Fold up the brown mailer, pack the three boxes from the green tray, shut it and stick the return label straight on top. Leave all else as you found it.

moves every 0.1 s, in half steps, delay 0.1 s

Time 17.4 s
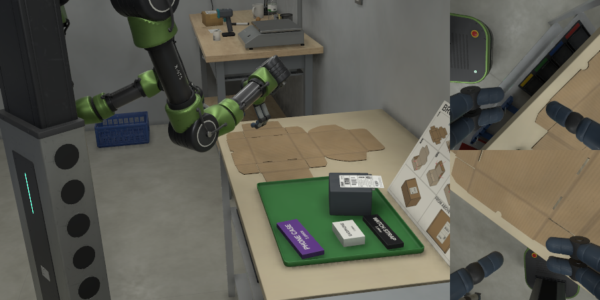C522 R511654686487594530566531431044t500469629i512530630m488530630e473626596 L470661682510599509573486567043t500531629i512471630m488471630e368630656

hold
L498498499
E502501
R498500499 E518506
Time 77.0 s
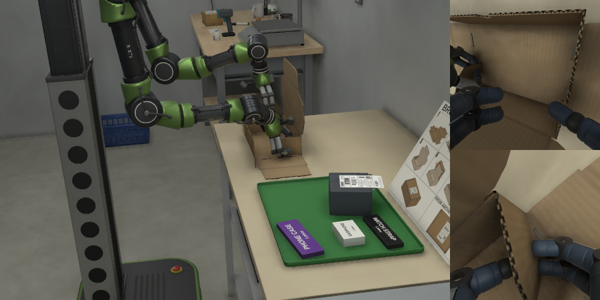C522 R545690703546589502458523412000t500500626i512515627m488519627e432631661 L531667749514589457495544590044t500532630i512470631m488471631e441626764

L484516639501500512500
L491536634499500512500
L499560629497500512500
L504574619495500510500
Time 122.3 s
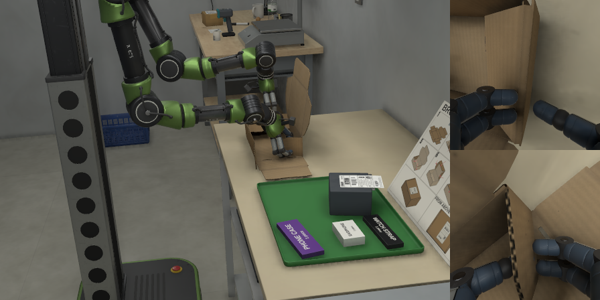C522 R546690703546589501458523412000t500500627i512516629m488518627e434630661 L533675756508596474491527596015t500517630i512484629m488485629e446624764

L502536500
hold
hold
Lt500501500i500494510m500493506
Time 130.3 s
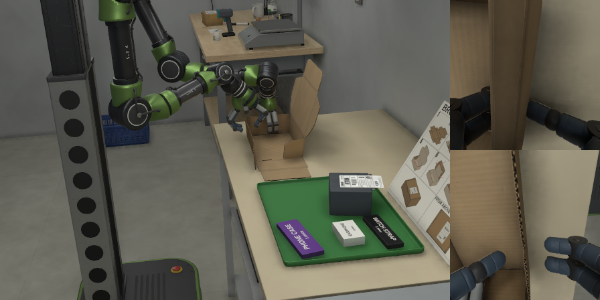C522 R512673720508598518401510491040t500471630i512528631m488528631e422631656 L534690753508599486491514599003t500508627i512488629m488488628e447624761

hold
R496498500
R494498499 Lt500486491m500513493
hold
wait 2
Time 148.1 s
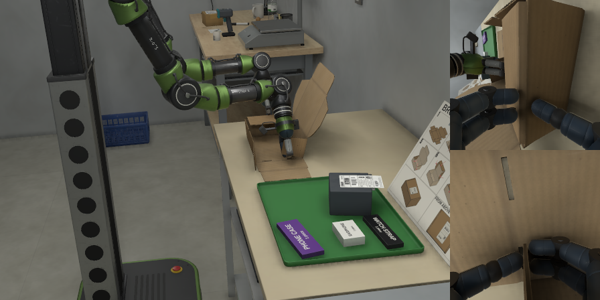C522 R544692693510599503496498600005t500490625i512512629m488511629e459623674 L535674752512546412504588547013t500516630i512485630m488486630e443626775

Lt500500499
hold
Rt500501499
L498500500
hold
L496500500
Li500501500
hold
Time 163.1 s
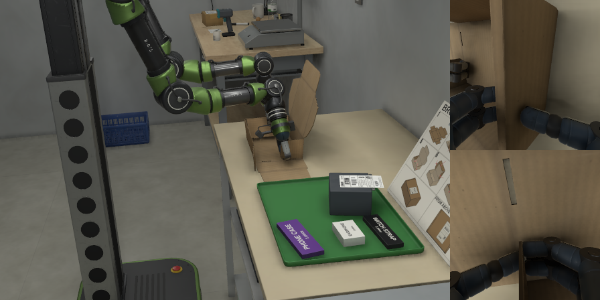C522 R543693692519598503495497600000t500491626i512504626m488505628e454625672 L534683749510581443498558582016t500506617i512472634m488474633e443626768

L501516494556496504500t500500502i500499500m500502500
R496526498 L500526498548496505500
L498538500536498504500t500497498i500501500m500501501
L498540500522500504500t500496498i500502499m500502500
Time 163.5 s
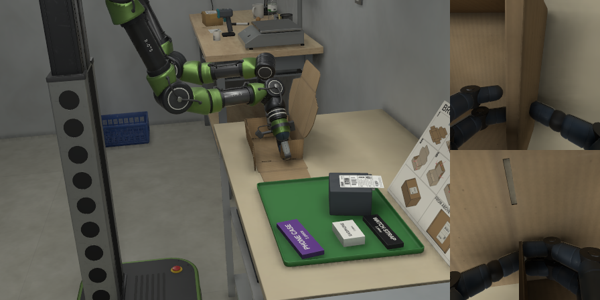C522 R543693692519598504495497600000t500491626i512504626m488505628e454625672 L534685749509596473495528596022t500512626i512468634m488478631e445625762

L500534498514500503500t500496498
L502522498t500496498i500502499
L500514498t500495497i500502499m500502500
L500508496502500500500i500503499
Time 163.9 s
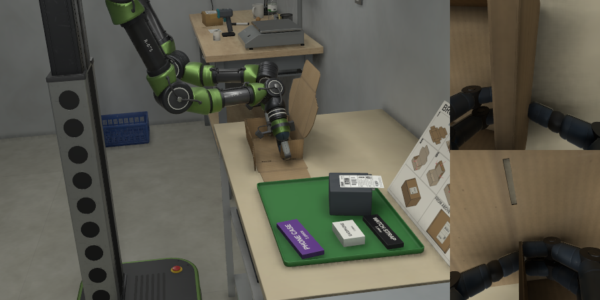C522 R543693692519598504495497600000t500491626i512504626m488505628e454625672 L534690750507598483494517598018t500510624i512470633m488478631e448624760

Lt500495498
Lt500493497i500504497m500505500
Lt500494498i500503496
Lt500492496i500503497
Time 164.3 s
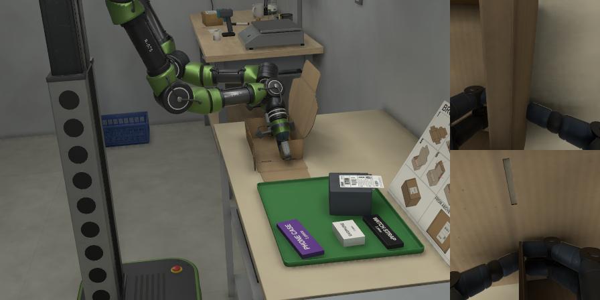C522 R543693692519598504495497600000t500491626i512504626m488505628e454625672 L534691750507599484494516599015t500508623i512473632m488478632e448624760

L500506496t500492495
Lt500491494i500501499m500506499
L500506496i500501499
Lt500491494
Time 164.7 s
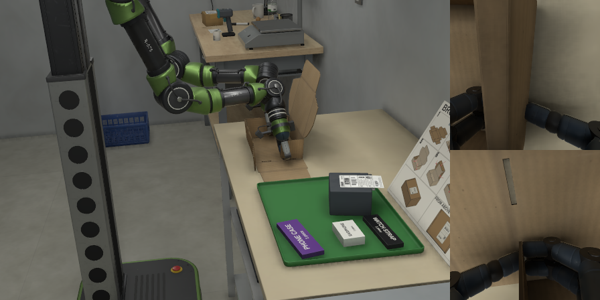C522 R543693692519598504495497600000t500491626i512504626m488505628e454625672 L534691750507598484494516598012t500507623i512476629m488478632e447624760

Lt500491494i500501500
Lt500491493
Li500502500m500507499
Lt500491492
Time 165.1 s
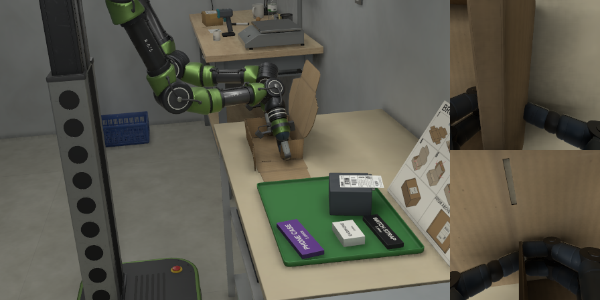C522 R543693692519598503495497600000t500491626i512504626m488505628e454625672 L534691751507598484494517598011t500506622i512476629m488478633e447624760

Lt500490492m500508499
Lt500490491i500502500
Lt500489491
Lt500489490i500502500m500507499
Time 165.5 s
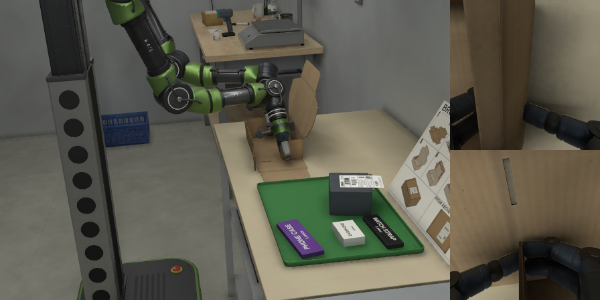C522 R543693692519598503495497600000t500491626i512504626m488505628e454625672 L534691751507598484494517598009t500505621i512477629m488479633e447624760

hold
Lt500489490i500502500m500507499
Lt500487489i500505499m500510498
Lt500487488
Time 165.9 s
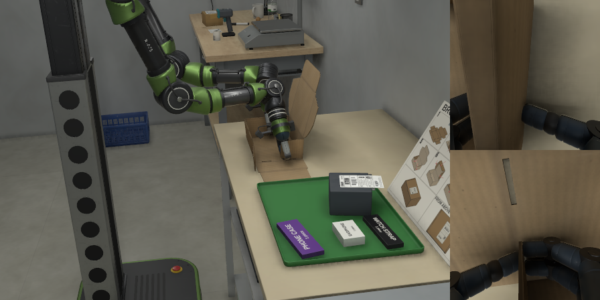C522 R543693692519598503495497600000t500491626i512504626m488505628e454625672 L533691751507598484494517598008t500504620i512478629m488480634e447624761

Lt500486488m500510498
Lt500486488i500507497m500509499
Lt500486488i500506497
Lt500486487m500509498
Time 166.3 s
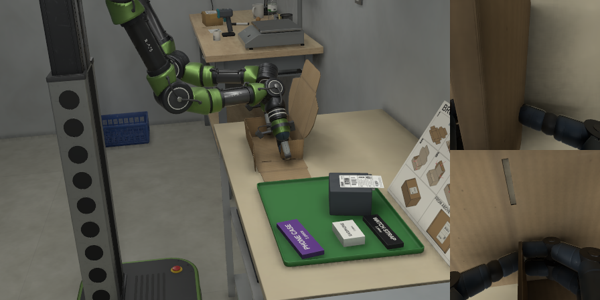C522 R543693692519598503495498600000t500490626i512504626m488505628e454625672 L533691751507598484494517598002t500502619i512481628m488483634e447624761

L503500490
L503498494t500486486
L502496498
L502494500
L502496500
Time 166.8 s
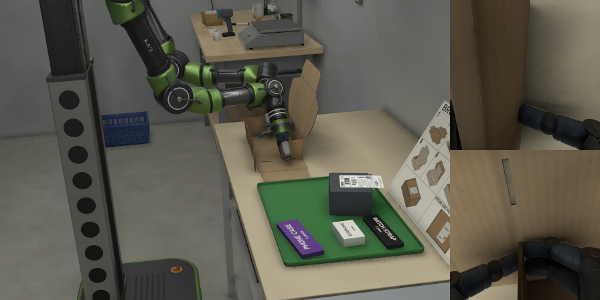C522 R543693692519598504495497600000t500490626i512504626m488505628e454625672 L533691751507598483494517598002t500501619i512480628m488482634e447624761

L502498500
Lt500487487i500508497m500512497
hold
hold
Lt500487487m500514496
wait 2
L500502496t500493493i500505498m500508498
L501504494t500501500i500501500m500501500
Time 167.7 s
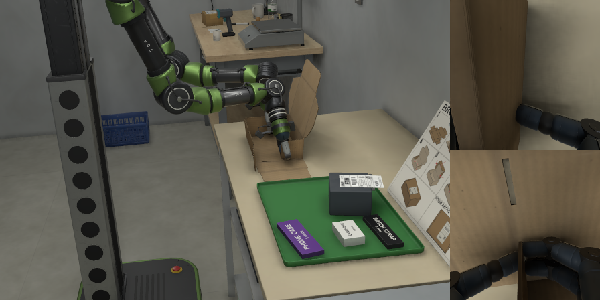C522 R543693692519598504495497600000t500490626i512504626m488505628e454625672 L533691752507598484494517598002t500499619i512479629m488481635e447624761

L501504490t500502500i500499500m500499500
L503502490t500502500i500497500m500497500
L505498488502500498500t500502499i500496499m500496499
L507498489502498498500i500498500
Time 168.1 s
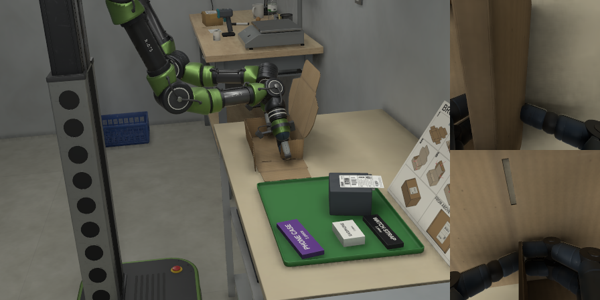C522 R543693692519598504495497600000t500491625i512504626m488505628e454625672 L533691751507599484494516598008t500504621i512478629m488479635e447624761

L505496490502498498500i500501500
L505496490i500504500m500499500
Lt500496497i500506500
Li500506500
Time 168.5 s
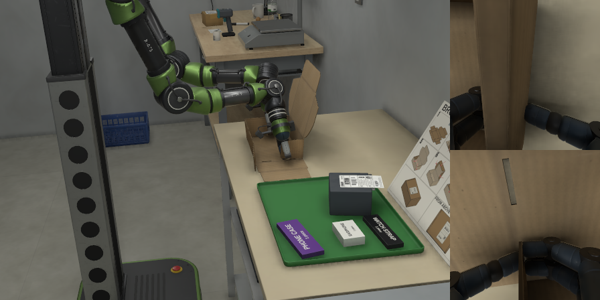C522 R543693692519598503495497600000t500491625i512504626m488505628e454625672 L534691750508599485493515599012t500507621i512478629m488477635e447624760

Lt500495496
Lt500494496
hold
Lt500493496
L503498492
Lt500493495
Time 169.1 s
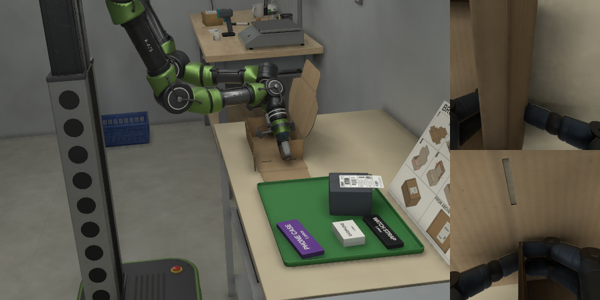C522 R543693692519598503495497600000t500490626i512504626m488505628e454625672 L534691750508599485493515599008t500506620i512483629m488477635e448624760

hold
Lt500497497i500498500m500497499
L503496490t500510504i500492501m500495498
L503494490t500516507i500491501m500497497
L503494492t500518508i500495501m500500498
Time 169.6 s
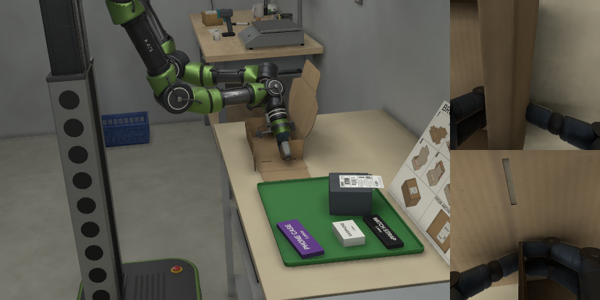C522 R543693692519598504495497600000t500491625i512504626m488505628e454625672 L534690750508599485493516599017t500511623i512479630m488474633e448624760

Lt500514505m500501498
Lt500506503m500501499
Lm500501499
hold
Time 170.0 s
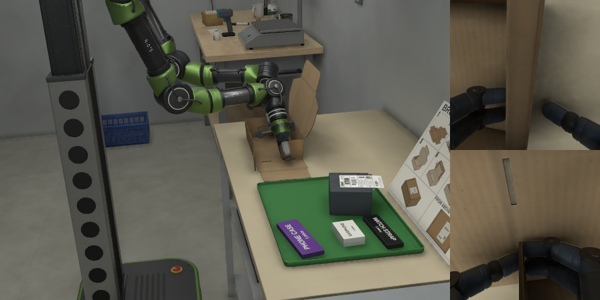C522 R543693692519598504495497600000t500491625i512504626m488505628e454625672 L534689749508599485493515599034t500526629i512476630m488475631e448624760

hold
hold
hold
L502500500
L504500500
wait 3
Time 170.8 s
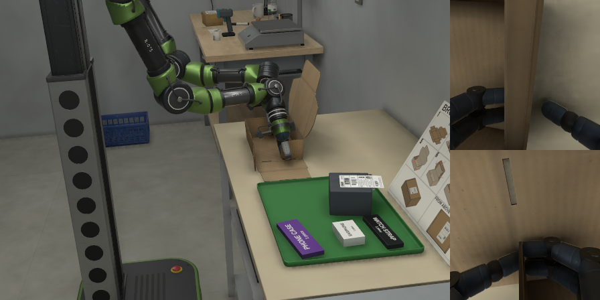C522 R543693692519598504495497600000t500491625i512504626m488505628e454625672 L535689749508599485493515599033t500526630i512476630m488475631e448623760

L500476502498500500500t500496500i500504500m500504500
L498450504496500498500t500495500i500505500m500505500
L497432506494500497500t500495500i500505500m500505500
L495430506494500497500t500497499i500502500m500502500
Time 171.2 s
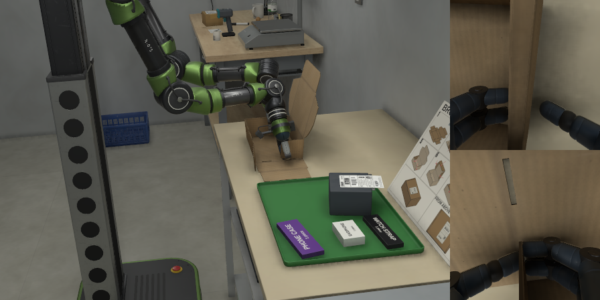C522 R543693692519598504495497600000t500491625i512504626m488505628e454625672 L535686749508598484494516598027t500523630i512478630m488478631e447624760

L497430506494500499500t500492496i500505498m500506498
L497434506492500499500t500498499i500501499m500502499
L499460512481500504500t500495498i500504498m500504498
L500492518469502507500t500503502i500499501m500499501
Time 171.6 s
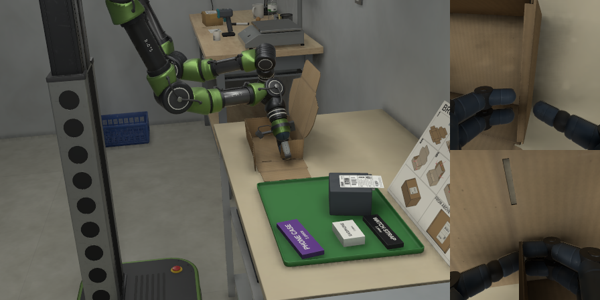C522 R543693692519598504495497600000t500491625i512504626m488505628e454625672 L534673750510598480494520598017t500516627i512483629m488483630e446625761

L500516516473502507500
L501524508
L500518502
hold
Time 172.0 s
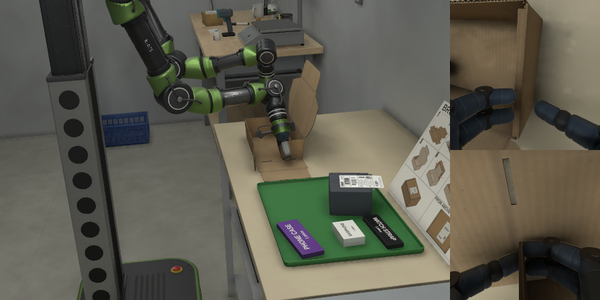C522 R543693692519598504495497600000t500491625i512504626m488505628e454625672 L534673753506594466494534594020t500519629i512482630m488482630e446625764

hold
hold
L502502498
L502506498
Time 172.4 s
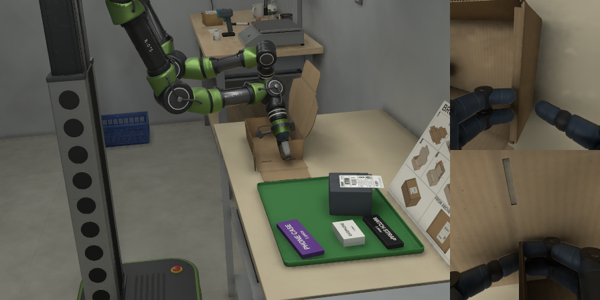C522 R543693692519598504495497600000t500491625i512504626m488505628e454625672 L533674753506594466494534594020t500519629i512482630m488482630e446625764

L502512498
L500516500
L500520500
L500524500i500500502m500499501
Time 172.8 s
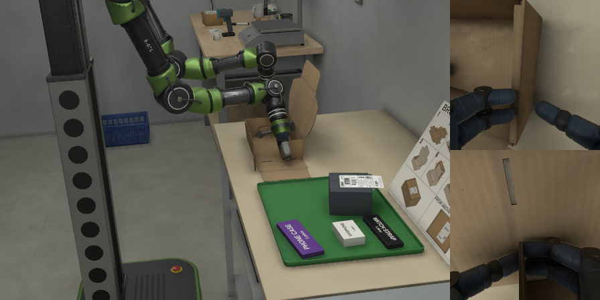C522 R543693692519598504495497600000t500491625i512504626m488505628e454625672 L534675752507594466494534594020t500519629i512481629m488482630e446625764

L500526500
L500528500
L500530500i500500504m500499503
L500532500i500500505
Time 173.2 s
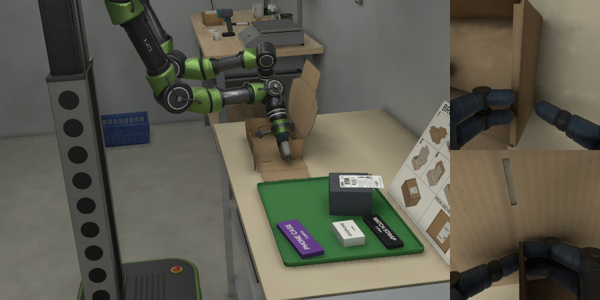C522 R543693692519598504495497600000t500491625i512504626m488505628e454625672 L534676752507594466494535594021t500519629i512481627m488481628e446624764

Li500500506m500499504
R496528498 L500532498i500500507m500500505
hold
Li500500508m500499506
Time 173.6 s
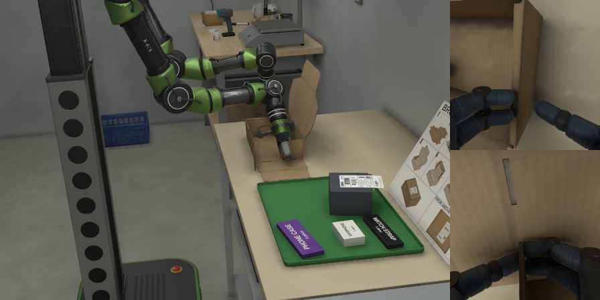C522 R543693692519598504495497600000t500491625i512504626m488505628e455625672 L534676752507594465494535593021t500519629i512481627m488482628e447624764

L500534500
Li500499508
Li500499509m500498506
Lm500498506
L498534498i500499509m500498506
Li500499509m500498506
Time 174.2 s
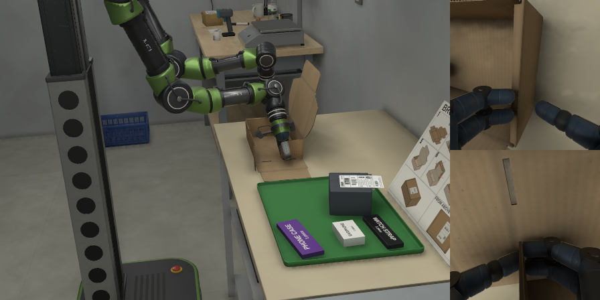C522 R543693692519598504495497600000t500491625i512504626m488505628e455625672 L534676752507593465494535593021t500519629i512481629m488482630e447624765

Li500498509
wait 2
L504496504500500502500t500499500i500501503m500501501
L500486516494500503500t500495498i500504500m500504499
L499476550466500503500t500490495i500508496m500508495
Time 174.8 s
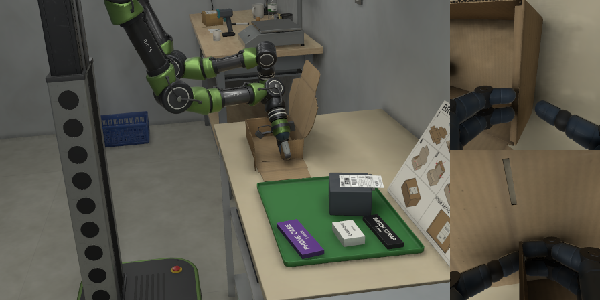C522 R543693692519598504495497600000t500491625i512504626m488505628e455625672 L534675753506593464494536593019t500519629i512482632m488482632e447624765

L497468588436500500500t500499501i500501499m500501499
R494526497 L496468616414498499500
R494524499 L506472621410500499500
L543484597428500499500
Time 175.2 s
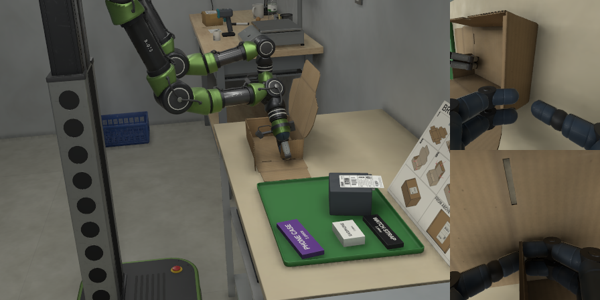C522 R543693692519598504495497600000t500491625i512505626m488505628e454625672 L533669767506572431493569572014t500516629i512485631m488485630e447624773

L582494564454500497500
R494526497 L612504529478500498500
L620508506
L606512468500498500500
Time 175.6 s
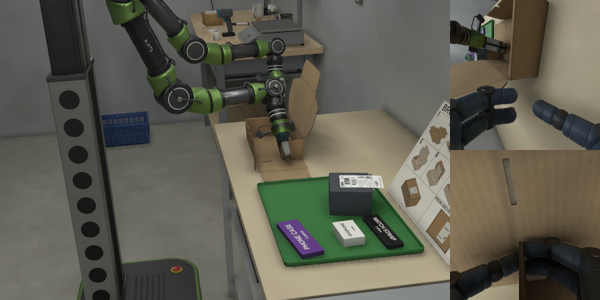C522 R543693692519598503495497600000t500491625i512505626m488505628e454625672 L548668778506550413494587549015t500517630i512484631m488484630e463614787

L585514434
L550512419
L520506426
L489496453
